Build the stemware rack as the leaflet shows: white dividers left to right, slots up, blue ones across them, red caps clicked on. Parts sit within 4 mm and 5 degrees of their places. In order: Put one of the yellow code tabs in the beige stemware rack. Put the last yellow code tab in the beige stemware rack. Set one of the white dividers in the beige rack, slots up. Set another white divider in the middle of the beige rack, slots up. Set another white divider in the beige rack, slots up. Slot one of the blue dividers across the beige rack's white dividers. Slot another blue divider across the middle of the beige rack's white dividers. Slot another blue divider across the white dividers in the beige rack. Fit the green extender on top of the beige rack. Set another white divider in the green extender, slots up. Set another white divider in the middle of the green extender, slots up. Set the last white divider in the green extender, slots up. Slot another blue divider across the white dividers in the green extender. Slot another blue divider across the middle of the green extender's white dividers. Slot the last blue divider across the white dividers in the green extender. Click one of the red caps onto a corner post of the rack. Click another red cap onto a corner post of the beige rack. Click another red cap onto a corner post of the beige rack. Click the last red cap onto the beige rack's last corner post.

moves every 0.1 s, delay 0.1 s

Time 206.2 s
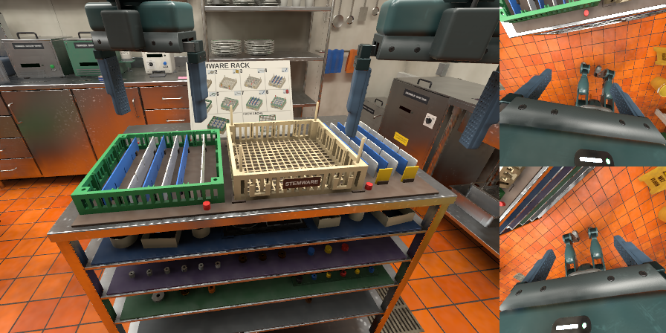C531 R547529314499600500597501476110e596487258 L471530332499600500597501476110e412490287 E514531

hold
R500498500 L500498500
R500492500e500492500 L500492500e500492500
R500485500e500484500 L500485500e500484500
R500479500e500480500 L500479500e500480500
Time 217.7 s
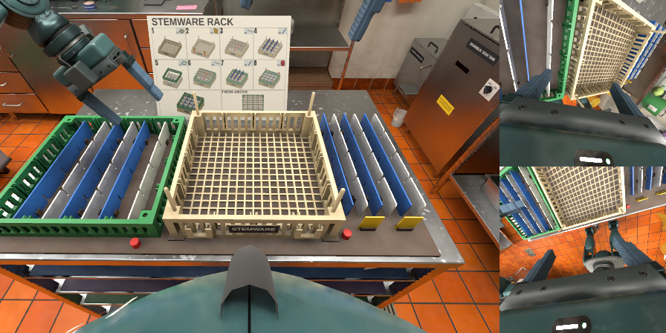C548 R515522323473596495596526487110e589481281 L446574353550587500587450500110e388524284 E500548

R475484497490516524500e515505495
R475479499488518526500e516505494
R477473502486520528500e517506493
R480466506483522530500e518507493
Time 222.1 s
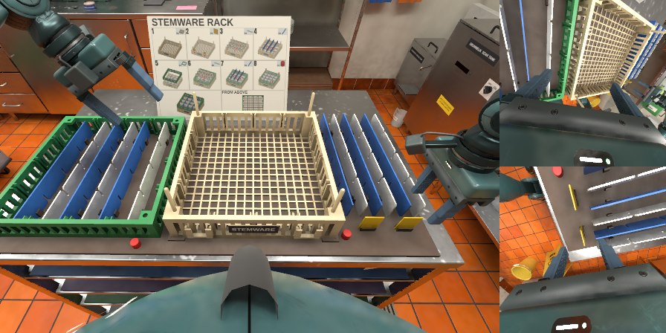C548 R587603316500600499500501600054e634531260 L446574353550587500587450500110e388524284 E500548

R500507500
hold
R500500500
hold
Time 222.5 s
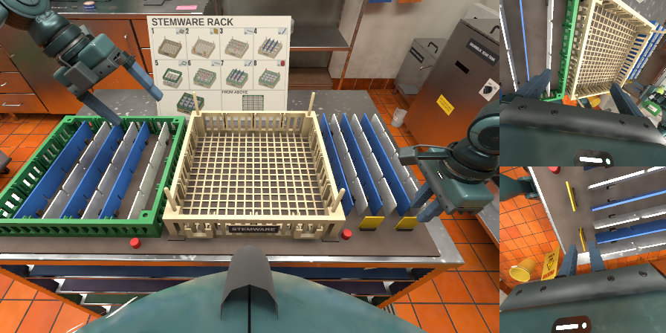C548 R588607316500600500500500600018e634532260 L446574353550587500587450500110e388524284 E500548

R500501500
R500506500
R500511500
R500514500
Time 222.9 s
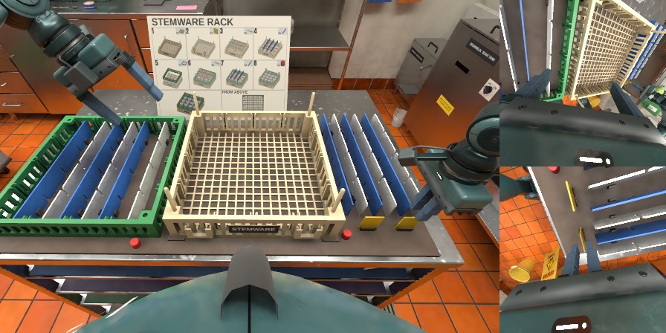C548 R588608316500600500500500600015e634532261 L446574353550587500587450500110e388524284 E500548

R500513500
R499508500
hold
R500500500
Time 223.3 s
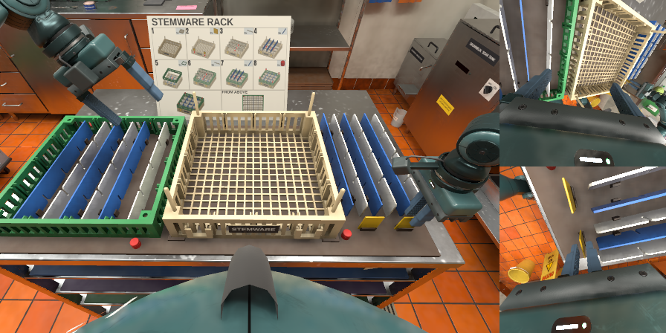C548 R587613316500600500501500600015e633533262 L446574353550587500587450500110e388524284 E500548

R500500500500500500485
hold
hold
hold
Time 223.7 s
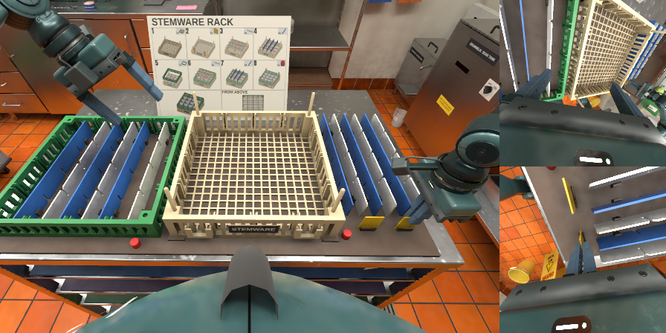C548 R587613316500600500501500600003e633533262 L446574353550587500587450500110e388524284 E500548

hold
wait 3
R500492500
R499482499
R492473492
